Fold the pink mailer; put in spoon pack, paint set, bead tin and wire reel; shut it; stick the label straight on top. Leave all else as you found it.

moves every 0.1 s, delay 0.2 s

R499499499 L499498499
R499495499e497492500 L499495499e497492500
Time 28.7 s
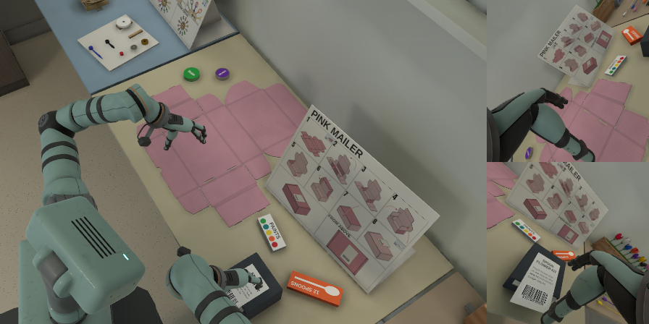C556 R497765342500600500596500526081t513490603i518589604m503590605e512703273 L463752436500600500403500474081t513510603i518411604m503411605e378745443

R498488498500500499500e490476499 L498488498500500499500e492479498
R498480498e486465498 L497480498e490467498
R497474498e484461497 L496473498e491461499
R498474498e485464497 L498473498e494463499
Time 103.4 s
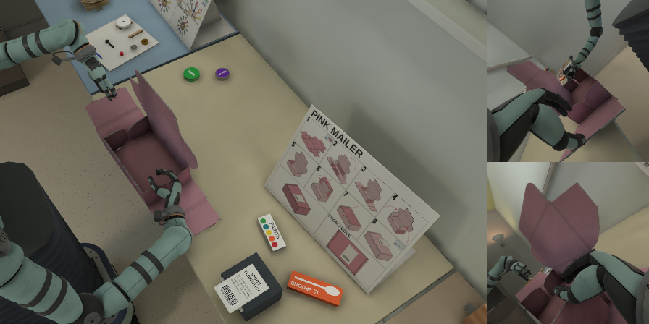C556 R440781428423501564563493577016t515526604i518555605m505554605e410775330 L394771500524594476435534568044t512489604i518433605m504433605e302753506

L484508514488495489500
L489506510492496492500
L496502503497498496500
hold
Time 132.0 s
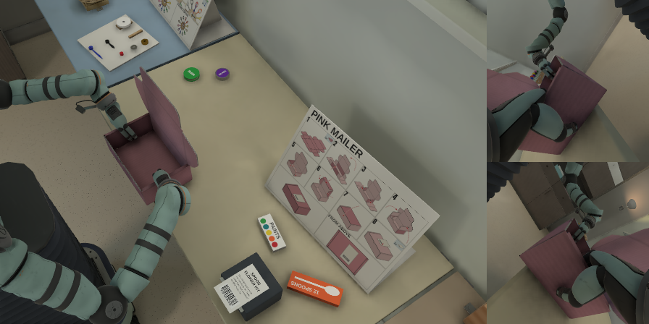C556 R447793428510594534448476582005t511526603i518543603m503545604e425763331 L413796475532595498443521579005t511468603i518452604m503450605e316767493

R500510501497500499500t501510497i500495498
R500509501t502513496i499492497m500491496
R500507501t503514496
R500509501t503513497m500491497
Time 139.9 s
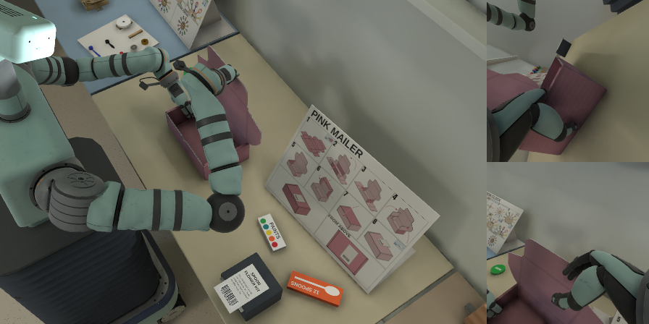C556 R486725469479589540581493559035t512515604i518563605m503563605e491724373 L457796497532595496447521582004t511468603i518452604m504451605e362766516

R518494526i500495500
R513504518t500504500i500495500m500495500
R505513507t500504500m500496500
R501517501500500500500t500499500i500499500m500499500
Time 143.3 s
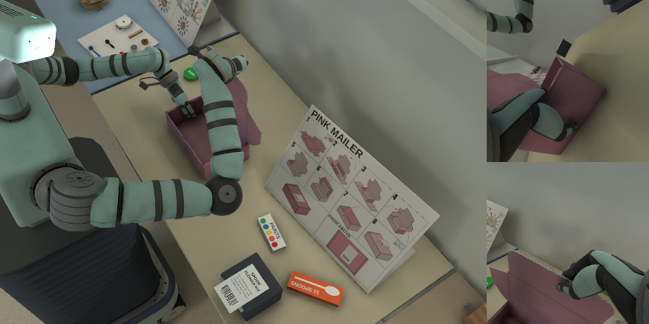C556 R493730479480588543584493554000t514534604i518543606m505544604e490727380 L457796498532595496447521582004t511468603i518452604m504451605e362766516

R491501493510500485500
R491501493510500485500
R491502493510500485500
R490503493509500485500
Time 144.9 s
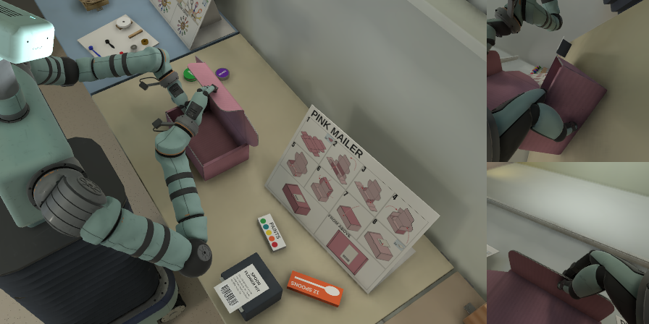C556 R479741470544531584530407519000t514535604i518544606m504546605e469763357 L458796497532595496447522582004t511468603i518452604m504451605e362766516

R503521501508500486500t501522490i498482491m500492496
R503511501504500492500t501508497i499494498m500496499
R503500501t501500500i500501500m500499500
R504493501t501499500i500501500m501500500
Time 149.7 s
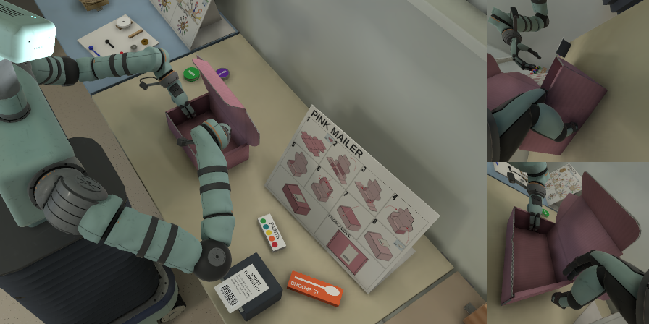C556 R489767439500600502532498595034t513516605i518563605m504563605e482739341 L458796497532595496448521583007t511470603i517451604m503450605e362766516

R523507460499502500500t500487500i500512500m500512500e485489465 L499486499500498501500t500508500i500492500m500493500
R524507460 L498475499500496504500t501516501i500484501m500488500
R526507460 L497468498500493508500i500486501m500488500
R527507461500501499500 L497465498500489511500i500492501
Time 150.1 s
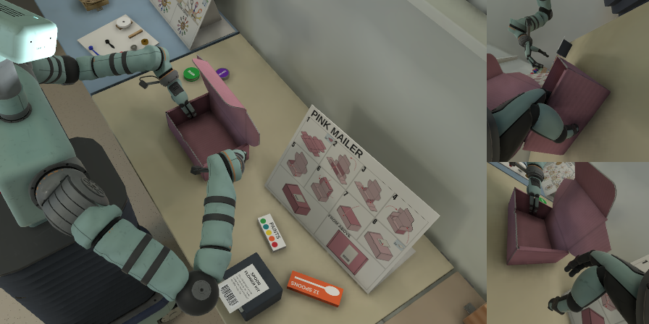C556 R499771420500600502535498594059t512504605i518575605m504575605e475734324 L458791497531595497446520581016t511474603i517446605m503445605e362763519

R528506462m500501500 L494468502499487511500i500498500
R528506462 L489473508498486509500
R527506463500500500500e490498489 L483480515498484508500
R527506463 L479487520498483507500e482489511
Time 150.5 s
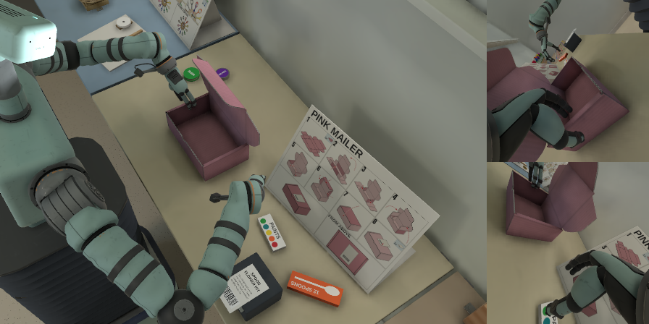C556 R512775403501600502536498593064t512501605i518577605m504577605e469728315 L455778498516599500430511571039t512486604i517435606m503435605e363754527

R527506462 L479491523498483506500
R527506462 L482492525498484505500t501502500i500498500m501498500
R528506462500500499500 L488493529499483504500t501508500i500492500m501493500
R528506462 L494494533499483503500t500513500i500487500m500487500
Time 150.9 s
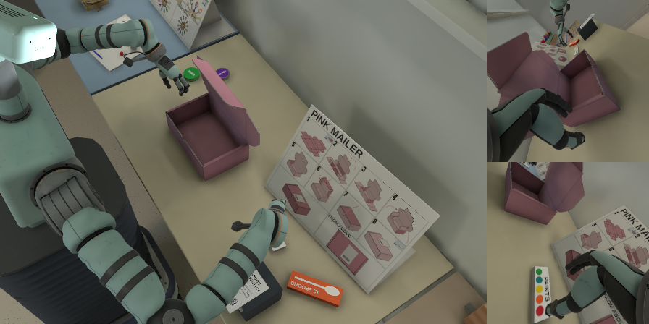C556 R525778386500600503535497593064t512501605i518577605m504578605e466729312 L446772507506600500413505550040t512487604i517435605m503434605e354748532

R528506463 L501496537499483502500t500513500i500487500m500488500
R527506463 L508499540500483501500i500492500
R527507462 L516501539500483500500e512502498
R527508464 L522503536501484499500
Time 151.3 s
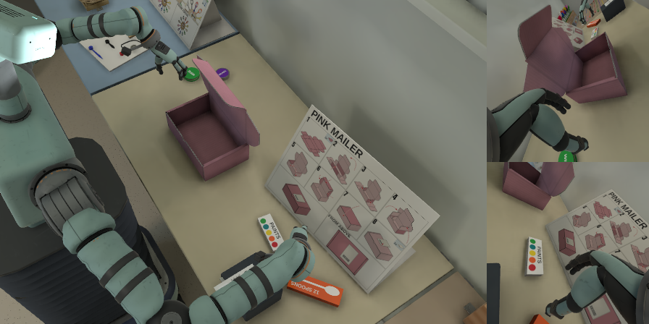C556 R538781369501600504535496593064t512501605i518577605m504578605e467732314 L445771522502600499403502525064t513499604i518422606m503422606e352744534

R521516473 L527507531501485499500
R513523482 L532510525501486499500
R506516491 L537513519501488499500
L542515514501490499500
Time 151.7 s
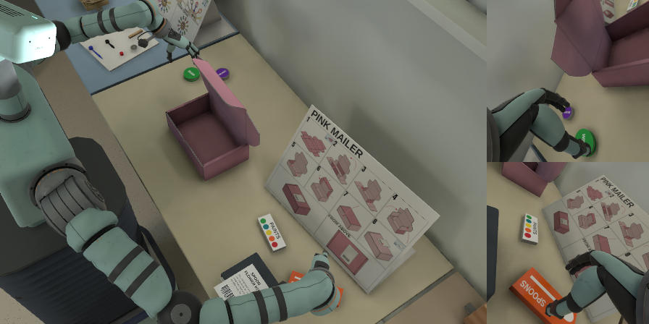C556 R549789354501600504535496593064t512501605i518577605m504578605e472736322 L458774539502600499400502499069t513501604i518420606m503421605e362746532

L543517511501491499500
L542518509501491499500
L534525506501492499500
L523529504502495499500
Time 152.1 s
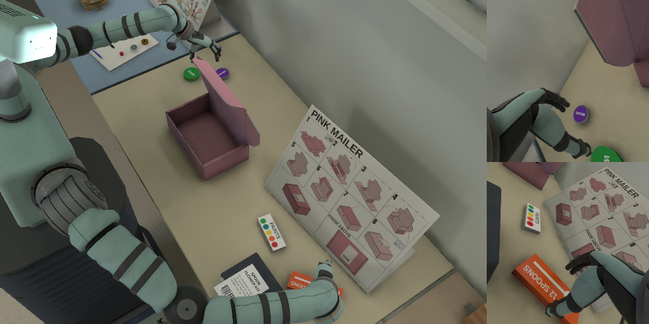C556 R550791354501600503535497593064t512501605i518577605m504578605e472737322 L474781545503600499401502486069t513501604i518420606m503421605e381746526

L511519501502498499500
hold
L499500499
hold
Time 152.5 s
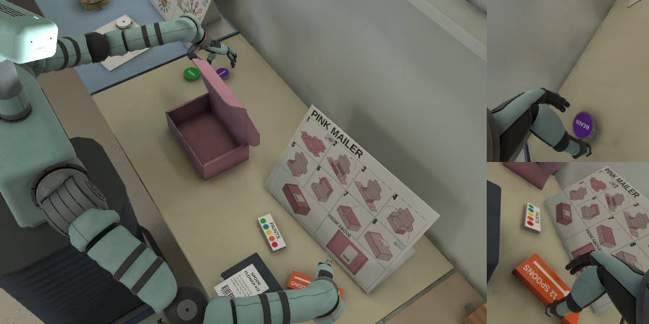C556 R550791354501600503535497593064t512501605i518577605m504578605e472737322 L483790546503600501402503479069t513501604i518420606m503420605e388747522

hold
hold
R498498501
R497498502
hold
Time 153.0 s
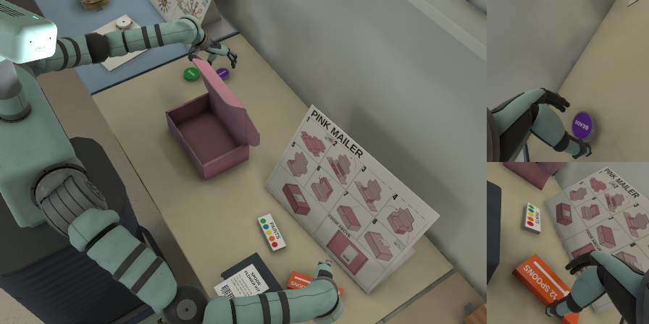C556 R550791354501600503535497593064t512501605i518577605m504578605e472737322 L483791546503600501402504479069t513501604i518420606m503420605e388747522

hold
R499498500
hold
R498502500
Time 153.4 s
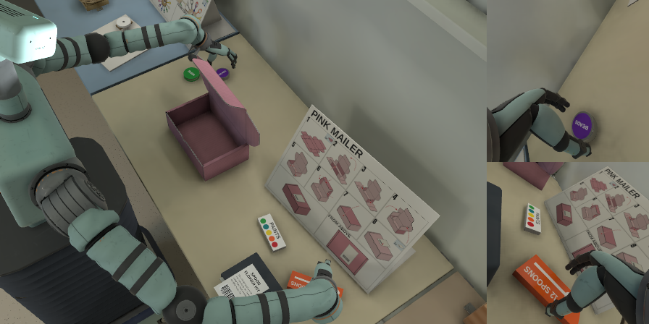C556 R549791354501600503535497593064t512501605i518577605m504578605e472737322 L483791546503600501402504479069t513501604i518420606m503420605e388747522

R497510500
R497514500
R497514500
R498510501
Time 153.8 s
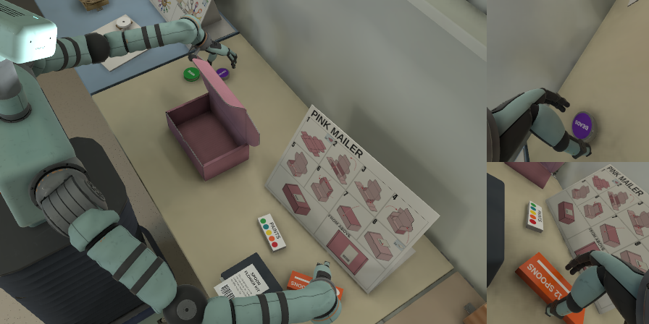C556 R549795354501600503535497593064t512501605i518577605m504578605e472739323 L483791546503600501402504479069t513501604i518420606m503420605e388747522

hold
hold
R498498500t500502500i500496500m500497500
Rt500504500i500494500m500495500
Rt500504500
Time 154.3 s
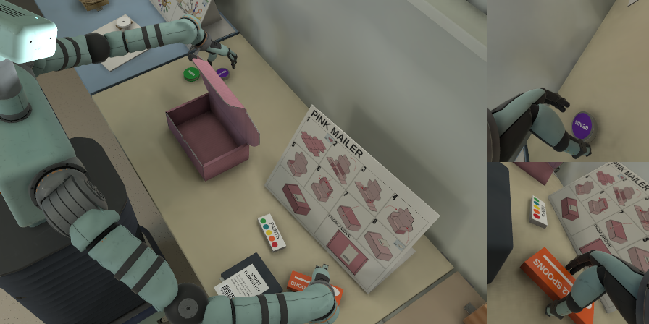C556 R549798354501600503535497593064t513501605i518577605m504578605e472741325 L483791546503600501402504479069t513501604i518420606m503421605e388747522

Rt500504500i500494500m500495500
Rt500504500i500495500m500495500
Rt500504500i500495500m500495500
Rt500504500i500495500m500495500
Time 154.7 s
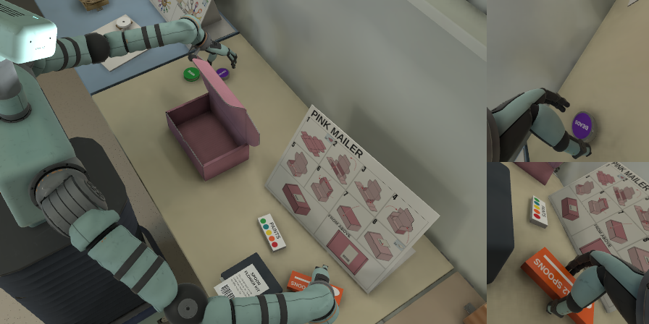C556 R549798354501600503535497593054t513504605i518570605m504572605e472740324 L483791546503600501402504479069t513501604i518420606m503420605e388747522

Rt500505500i500495500m500495500
Ri500495500m500495500
Rt500505500i500495500m500495500
Rt500499500i500501500m500495500
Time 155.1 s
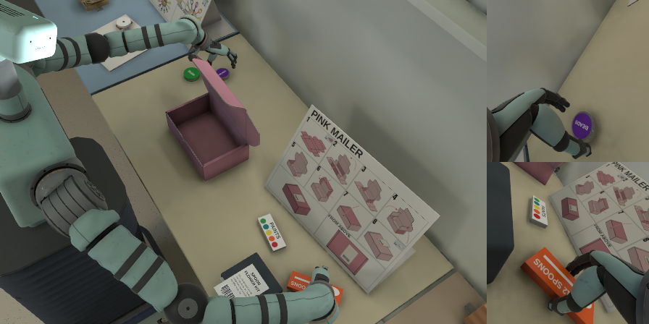C556 R549798354501600503535497593044t513508605i518564605m504565605e472740325 L483791546503600501402504479069t513501604i518420606m503420605e388747522

Rt500501500i500499500m500499500
Rt501514499i499492499m500497499
Rt502528495i499484496m500493497
Rt503535491i499479494m500489496
hold
Rt503534491i500478494m500488497
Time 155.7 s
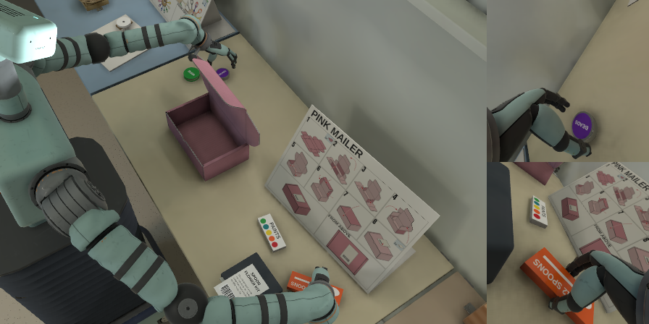C556 R549798354501600503535497593040t513510604i518562605m504563605e472740324 L483791546503600501402504479069t513501604i518420606m503420605e388747522

hold
Rt502533491
R498495501
R497480502
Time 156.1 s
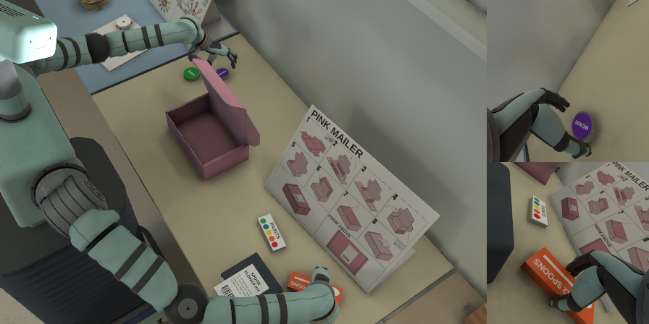C556 R549798354501600503535497593039t513510605i519562605m504562605e472740325 L483791546503600501402504479069t513501604i518420606m503420605e388747522

R495464505
R488464514501501500500
R481472523
R475482531
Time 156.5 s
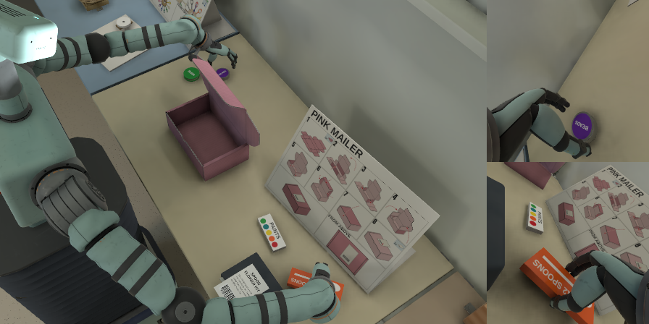C556 R548788356501600503536497593039t512510605i519562605m504562605e469735318 L483791546503600501402504479069t513501604i518420606m503420605e388747522

R471489537500500500500
R469492539
R469493540501501500500
R469493540t504534490i498478493
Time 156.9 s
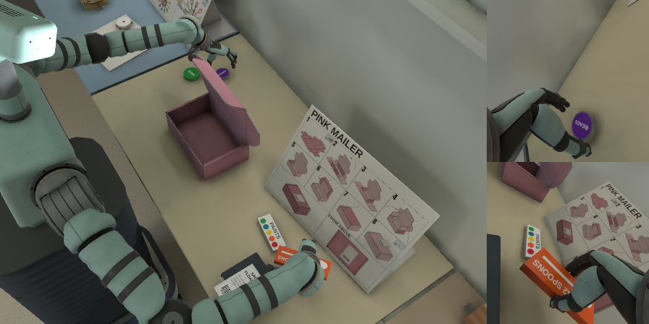C556 R535781372502600502536497593039t512510605i519562605m504563605e465731312 L483791546503600501402504479069t513501604i518420606m503420605e388747522

R469492539
R469492540
R469492540
R469492540500501501500
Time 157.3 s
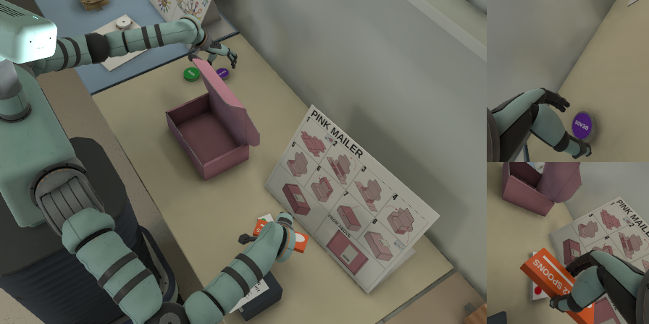C556 R523779388502600503537497593039t512510604i518562605m504562605e466729312 L483791546503600501402504479069t513501604i518420606m503420605e388747522

R469493540
R469492540501500500500
R470492539501501500500
R470493539501503500500
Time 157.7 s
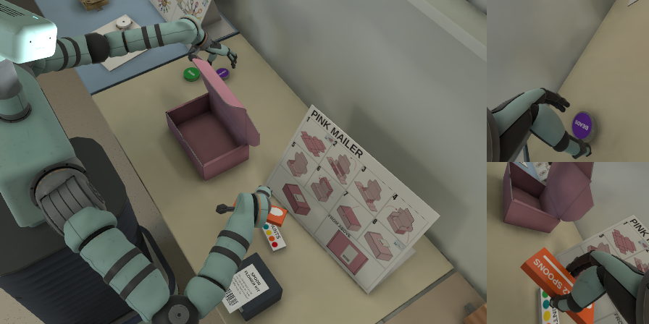C556 R510777405501600502538497592039t513510604i518562605m503562605e470731317 L483791546503600501402504479069t513501604i518420606m503420605e388747522

R471493540501504500500
R472494542500507500500
R474496542500510500500e513525544
R475497543501512500500e511526549
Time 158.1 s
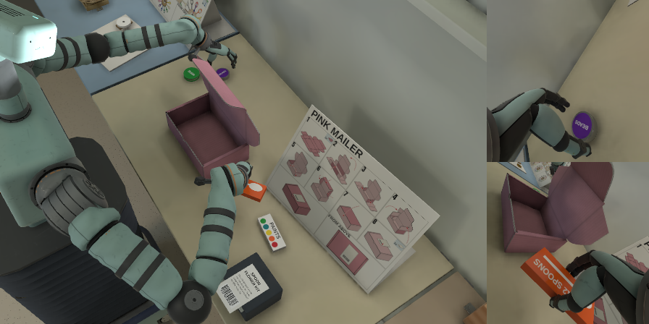C556 R497774423502600503543497590039t513510604i518562605m503562605e477739330 L483791546503600501402504479069t513501604i518420606m503420605e388747522

R476497544501514500500e509522554
R477497544500516500500e506519559
R477497544500517500500
R477499544500517500500
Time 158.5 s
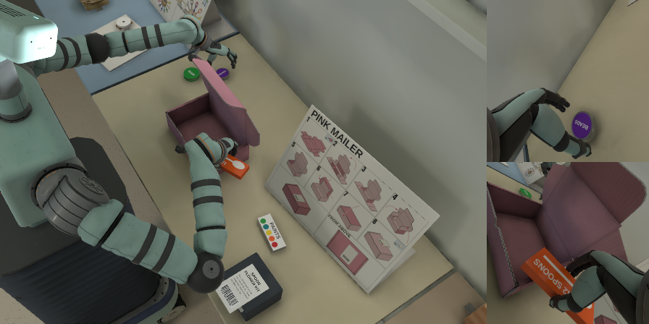C556 R487774443502600503560496580039t513510604i518562605m503562605e480749354 L483791546503600501402504479069t513501604i518420606m503420605e388747522

R478500543501517500500
R481505538501515500500
R487512532500512500500
R495524523500508500500
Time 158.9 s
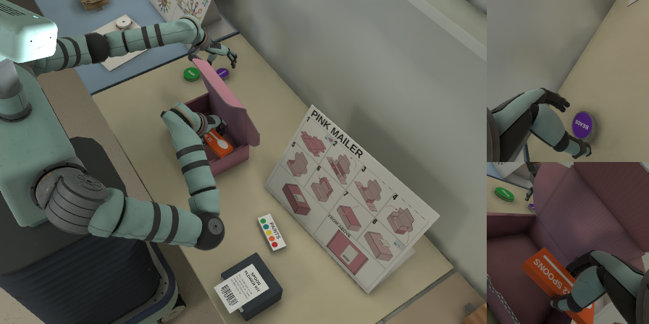C556 R477774462502600502579497562039t513510604i518562605m503562605e476754381 L483791546503600501402504479069t513501604i518420606m503420605e388747522

R501535515501505500500
R505538509e496504501
R506535504e499502498
R504525500
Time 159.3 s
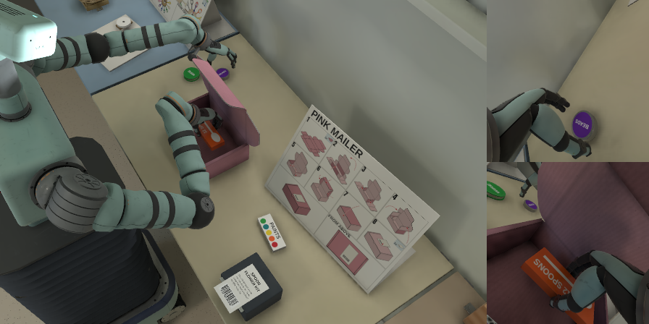C556 R475787473503600501585497553039t513510604i518562605m503562605e472757388 L483791547503600501402504479069t513501604i518420606m503420605e388747522

R502515498t502526494i499483495m500491497
R501507498t500509499i500494499m500497499
Rt500499500i500501500m500501500
Rt500499500i500501500
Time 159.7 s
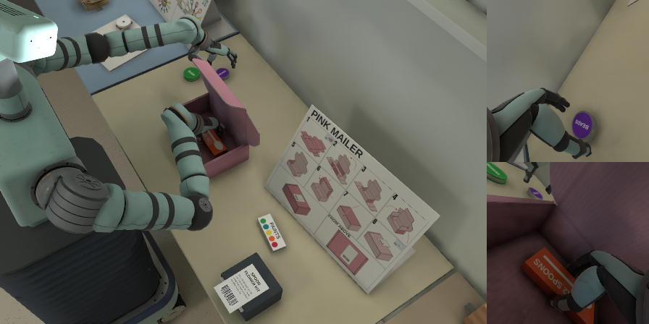C556 R476797474503600502585497553039t513510604i517562605m503562605e471758387 L483791546503600501402504479069t513501604i518420606m503420605e388747522

Rt500499500i500502500m500502500
Rt500499500i500502500m500502500
Rt500497500i500506500m500506500
Rt501494500i500510500m500510500
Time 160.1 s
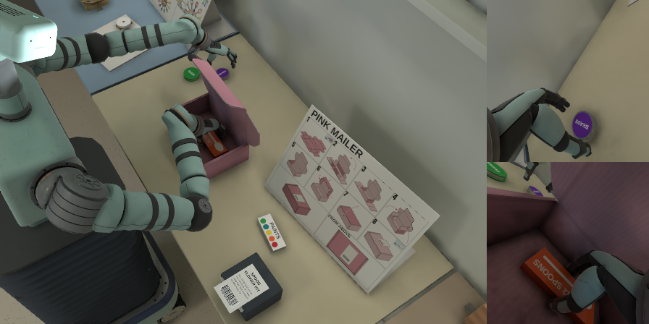C556 R477797474503600502585497553045t512507604i517564605m503565605e471758387 L483791546503600501402504479069t513501604i518420606m503421605e388747522

Rt500496500m500508500
Rt500499500i500505500
hold
hold
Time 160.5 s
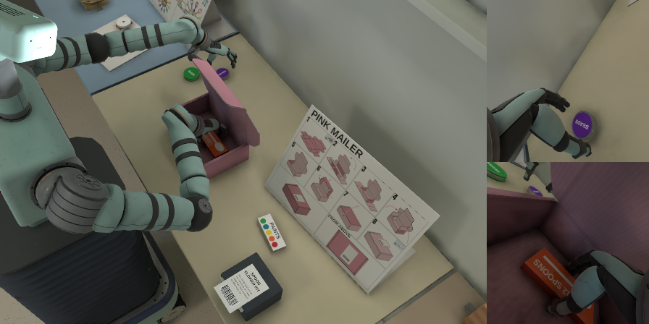C556 R477797474503600502585497553058t513503604i518574606m503573606e471758387 L483791546503600501402504479069t513501604i518420606m503420605e388747522

Rt500501500
Rt500501500
R500498498
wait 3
R496478496
R493457493e505494502
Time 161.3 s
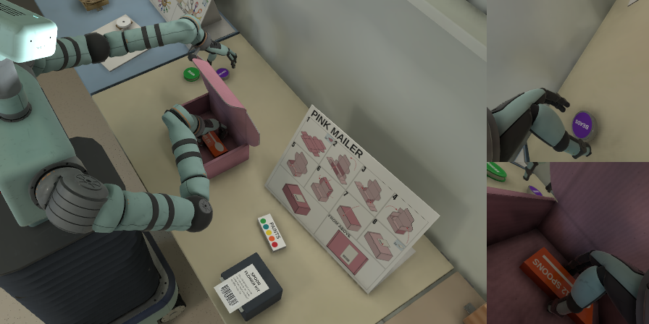C556 R477797473503600502585497553057t513504604i518574606m503574605e471758386 L483791546503600501402504479069t513501604i518420606m503420605e388747522

R490452487e505494501
R489456481
R495466474499501500500
R505476467499503500500
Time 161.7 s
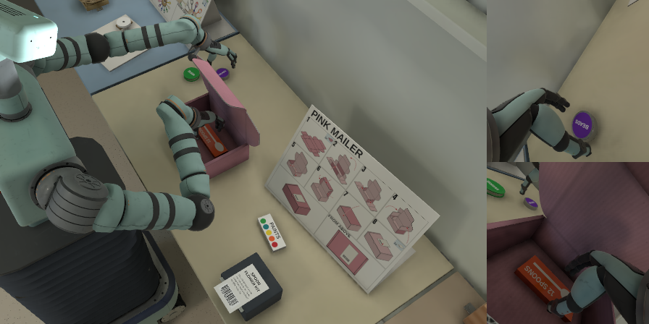C556 R473780469503600502585496553057t513504604i518574606m503574605e472757386 L483791546503600501402504479069t513501604i518420606m503421605e388747522

R515486460499504500500
R522493456499504500500
R525496455499505500500e509494456
R526497454499505501500
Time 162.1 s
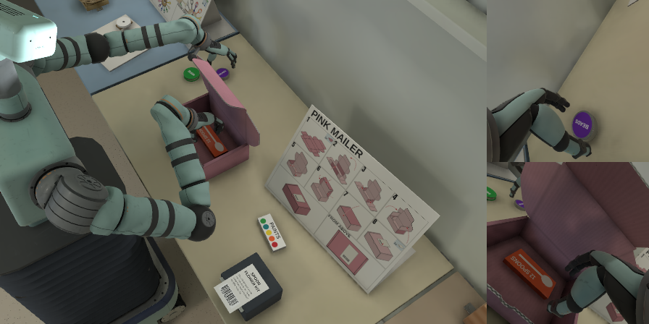C556 R477772455503600502587497549057t513504604i518574606m503574605e474758373 L483791546504600501402504479069t513501604i518420606m503420605e388747522

R526498455499505501500
R526499457499504500500t500501500i500501500
R526502458500503500500i500499500
R527505459500503500500
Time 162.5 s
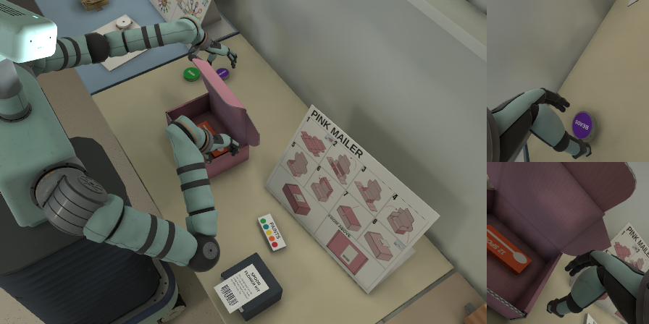C556 R489771435501600501590498543057t513504604i518574606m503574605e476754352 L483791546503600501402504479069t513501604i518420606m503420605e388747522

R529507461i500499500
R530510462499501499500
R530513463
R530514463500501499500
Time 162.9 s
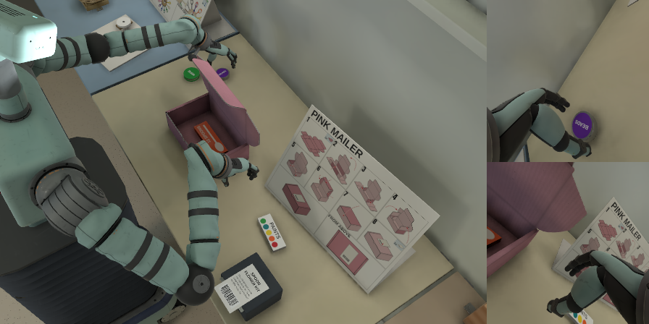C556 R502774417501600501591498540056t513505604i518573606m503574605e472749333 L483791546503600501402504479069t513501604i518420606m503420605e388747522

R530514463
R529515465500500499500
R523522472
R515528482
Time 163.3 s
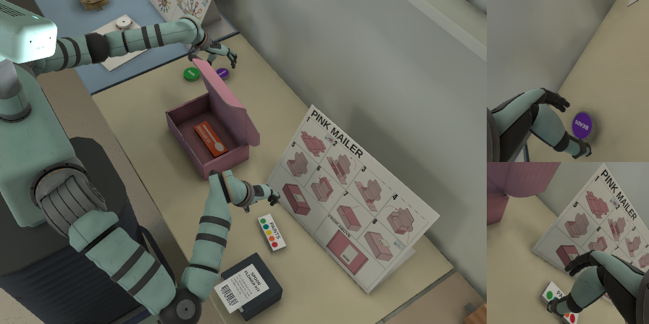C556 R516781401502600501592498540056t513505604i518573606m503574605e466744320 L483791546503600501402504479069t513501604i518420606m503420605e388747522

R507518491500500499500
hold
R498499500
hold
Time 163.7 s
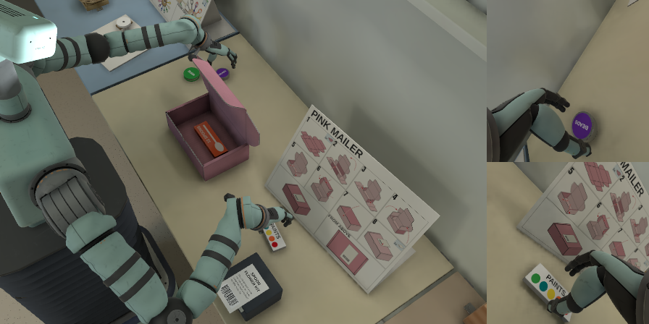C556 R522790394503600501592497540056t513505604i518573606m503574605e463746318 L483791546503600501402504479069t513501604i518420606m503420605e388747522

hold
hold
R499498501
hold
R499498501
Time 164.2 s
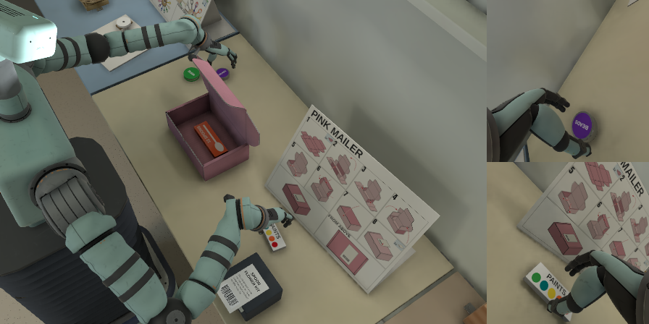C556 R522791394503600501592497540056t513505604i518573606m503574605e463746319 L483791546503600501402504479069t513501604i518420606m503420605e388747522

hold
hold
R498506500
R497514500
R498515500
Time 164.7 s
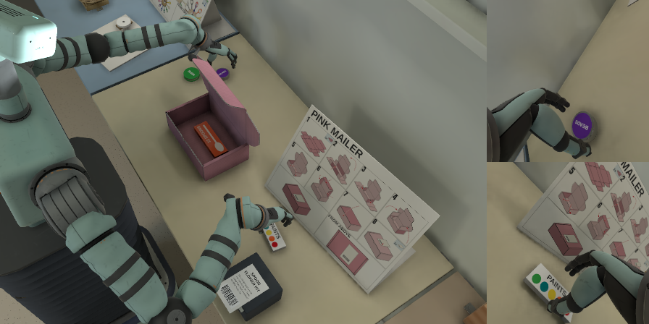C556 R522791394503600501592497540056t513505604i518573606m503574605e463747319 L483791546503600501402504479069t513501604i518420606m503420605e388747522

R499513500
R499507499
hold
hold
